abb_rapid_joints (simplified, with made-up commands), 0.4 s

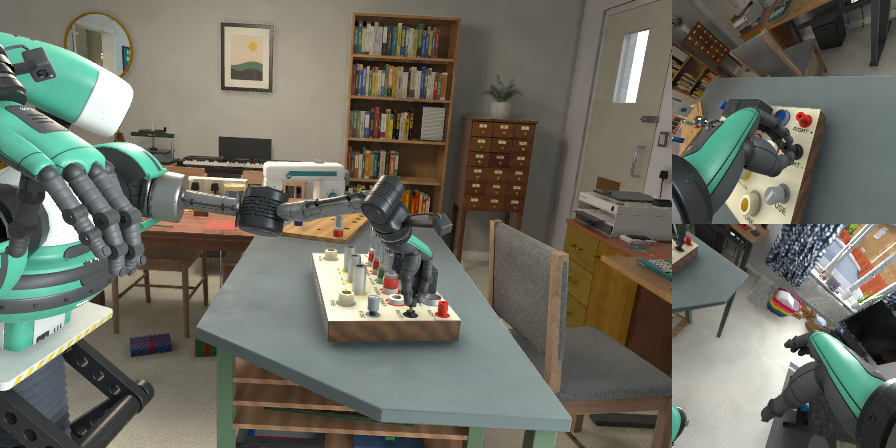R joints 137 92 -72 128 -79 103 -142, 344 -328 285, 1 0 -100, 100 0 1, 96, tips 15 -12 123, 21 106 124, 4 106 125, -13 107 122, -28 104 102. L joints 91 13 -62 59 30 -110 89, 671 152 85, -1 -1 -100, -50 -87 1, 9, tips 15 -34 124, 24 -59 125, 6 -58 125, -10 -43 56, -22 -41 51. Torso joints 199. Base. Camera 643 -729 433, -13 96 -24, 99 15 5
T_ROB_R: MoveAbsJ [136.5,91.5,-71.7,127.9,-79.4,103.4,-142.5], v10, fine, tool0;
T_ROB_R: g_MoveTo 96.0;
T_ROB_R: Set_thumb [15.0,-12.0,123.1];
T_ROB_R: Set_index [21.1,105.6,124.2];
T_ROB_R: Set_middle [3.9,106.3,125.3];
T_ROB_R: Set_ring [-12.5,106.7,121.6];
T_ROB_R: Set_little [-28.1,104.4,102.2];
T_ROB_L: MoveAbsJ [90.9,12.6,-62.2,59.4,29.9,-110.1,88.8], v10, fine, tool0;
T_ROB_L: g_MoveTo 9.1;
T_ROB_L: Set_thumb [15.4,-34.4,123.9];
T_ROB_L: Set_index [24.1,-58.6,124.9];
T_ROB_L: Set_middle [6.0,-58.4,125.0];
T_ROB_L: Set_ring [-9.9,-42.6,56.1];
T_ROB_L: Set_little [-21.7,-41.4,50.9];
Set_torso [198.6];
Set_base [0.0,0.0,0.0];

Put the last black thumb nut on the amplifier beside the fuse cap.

T_ROB_L: MoveAbsJ [89.7,12.7,-62.3,59.6,29.5,-109.3,89.3], v30, fine, tool0;
T_ROB_L: g_MoveTo 0.0;
T_ROB_L: Set_thumb [17.5,-51.7,117.7];
T_ROB_L: Set_index [21.7,-50.3,122.2];
T_ROB_L: Set_middle [5.6,-49.4,121.1];
T_ROB_L: Set_ring [-10.0,-42.8,55.9];
T_ROB_L: Set_little [-21.3,-41.5,50.8];
Set_base [0.0,0.1,0.0];
